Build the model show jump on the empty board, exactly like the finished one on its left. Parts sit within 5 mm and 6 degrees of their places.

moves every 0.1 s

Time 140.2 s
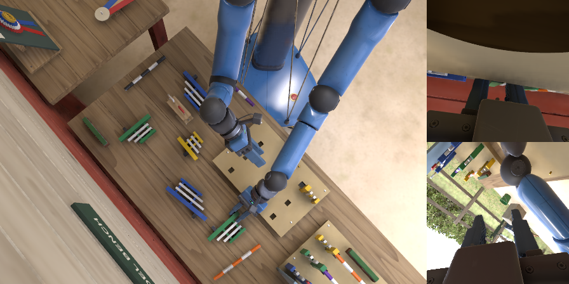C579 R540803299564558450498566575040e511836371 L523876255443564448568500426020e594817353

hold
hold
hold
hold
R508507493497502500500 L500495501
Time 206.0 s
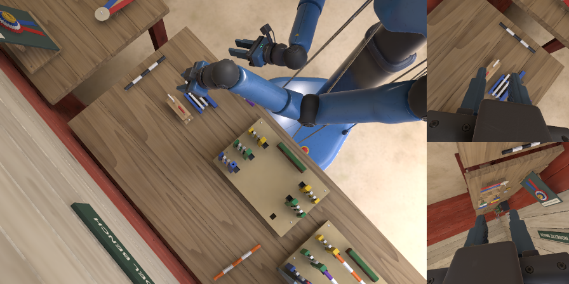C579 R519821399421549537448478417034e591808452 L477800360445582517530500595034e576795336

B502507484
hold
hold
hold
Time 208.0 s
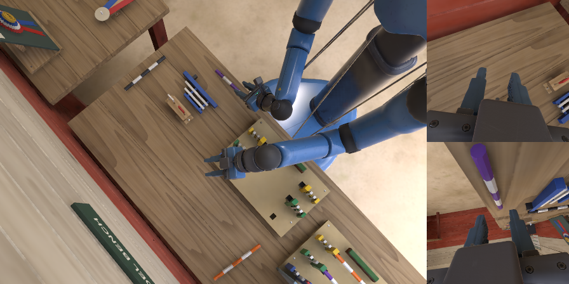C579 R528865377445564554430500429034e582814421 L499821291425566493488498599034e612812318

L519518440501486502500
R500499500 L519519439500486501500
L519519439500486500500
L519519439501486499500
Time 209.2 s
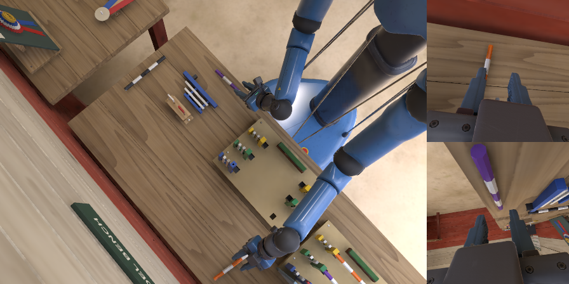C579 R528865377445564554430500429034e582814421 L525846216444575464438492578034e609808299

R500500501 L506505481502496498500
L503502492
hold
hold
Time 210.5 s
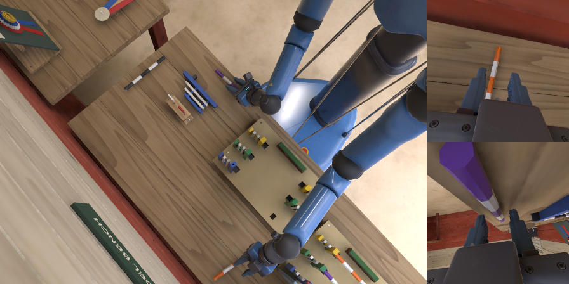C579 R520875385445564554430500429034e583814423 L526847212446576463436492577034e608807296

R497503502
R499501501
hold
hold
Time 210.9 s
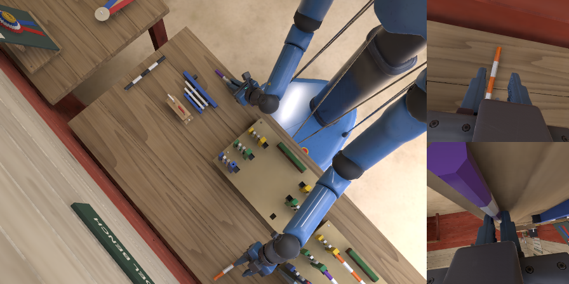C579 R519876385445564554430500429012e583814423 L526847212446576463436492577034e608807296

hold
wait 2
R500496500
R500490500499500500500
R501480498496501501500
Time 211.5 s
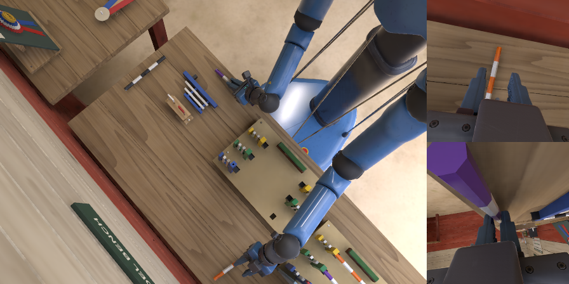C579 R519873385445565553430499429012e583814424 L526847212446576463436492577034e608807296

R502472493492503503500
R504466482481507506500
R506464471469511508500
R507465465464514507500
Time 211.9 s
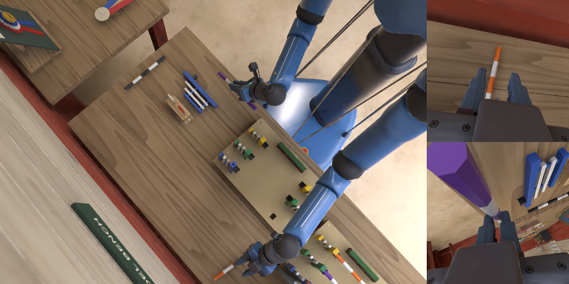C579 R521858376445576535423469444012e585814428 L526847212446576463436492577034e608807296

R507467462464517504500
R507468461464519501500
R507470461464520499500
R507472460464521496500
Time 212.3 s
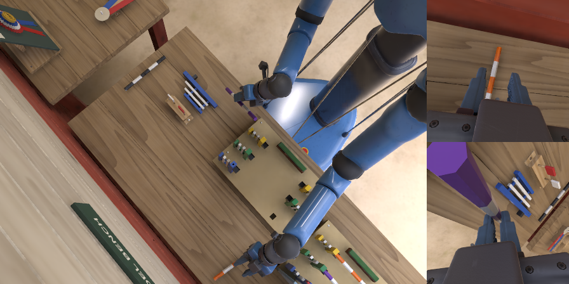C579 R525844358451587505413451492012e585814427 L526847212446576463436492577034e608807296

R508473460465522494500
R509474460466524490500
R509476460468524487500
R509477459470524484500
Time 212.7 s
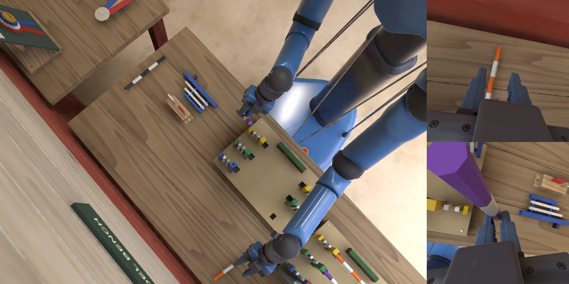C579 R529833341462589476414475544012e582814421 L526847212446576463436492577034e608807296

R510479459471525481500
R510482460474525478500
R511484461476525475500
R512486462479524472500
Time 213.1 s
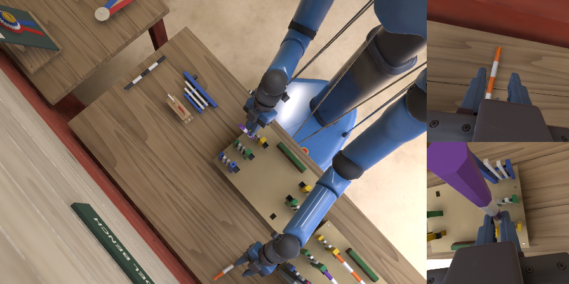C579 R534825323480586453438526574012e578814413 L526847212446576463436492577034e608807296

R513489463482524470500
R514492464486523468500
R515495465489523465500
R516498466493523463500
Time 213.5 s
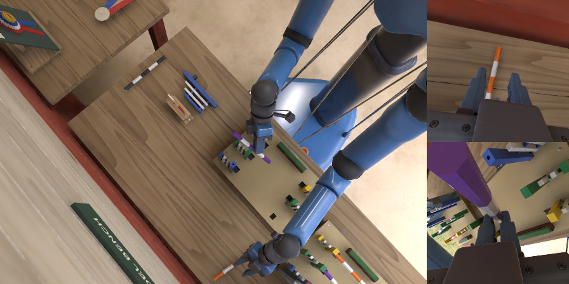C579 R540822307504580440489560579012e573813405 L526847212446576463436492577034e608807296

R517501467496521462500
R519505468499520462500
R520508470503520461500
R521512472508519460500
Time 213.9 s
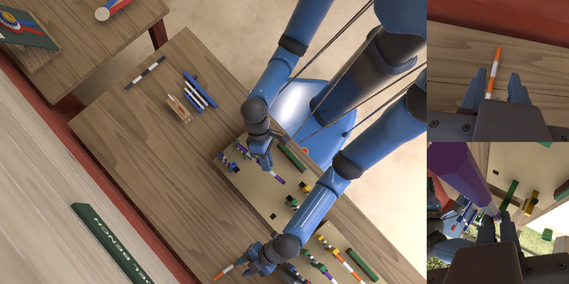C579 R549824293530572437547547575012e568810397 L526847212446576463436492577034e608807296

R521516474511517461500
R520519479512514467500
R517521485512511474500
R511518492509507484500
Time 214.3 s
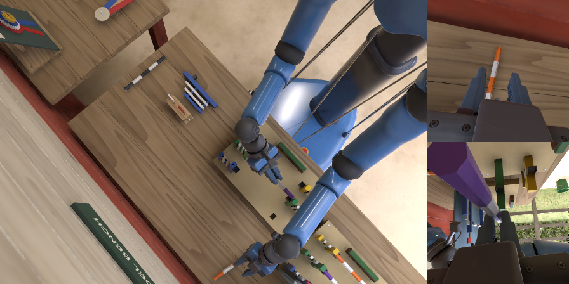C579 R557832285549564442573505568012e565807389 L526847212446576463436492577034e608807296

R505512497505503492500
hold
R500501501501500500500
hold
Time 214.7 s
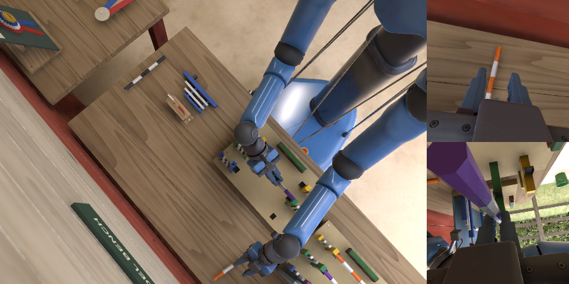C579 R557834284551564443575500567012e564807388 L526847212446576463436492577034e608807296

hold
R500503500
R500507501
R501512501
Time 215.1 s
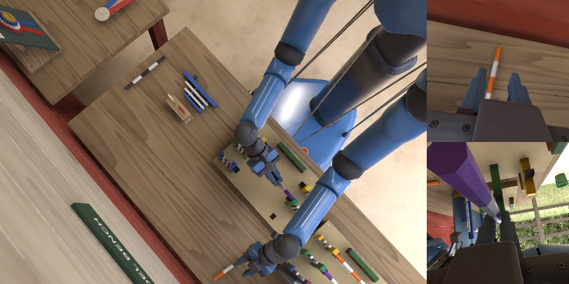C579 R557837284551564443574500567012e565807388 L526847212446576463436492577034e608807296

R500515501
R500517500
R500518500
R500517500
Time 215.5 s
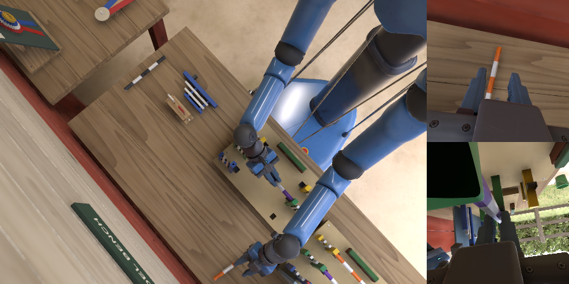C579 R557844284551564443574500567012e565807388 L526847212446576463436492577034e608807296

R500514501
R500509501
R500505500500500500518
R500502500
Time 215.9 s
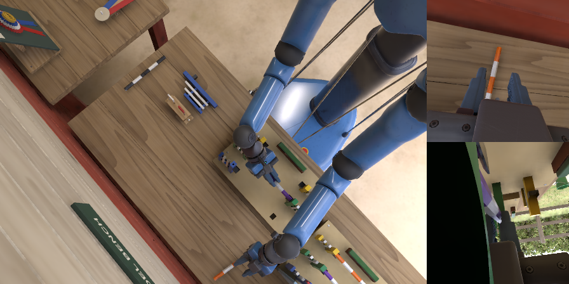C579 R557848285551564443574500567014e565807388 L526847212446576463436492577034e608807296

R500501500
hold
hold
hold
R499496502 L503507503500501498500
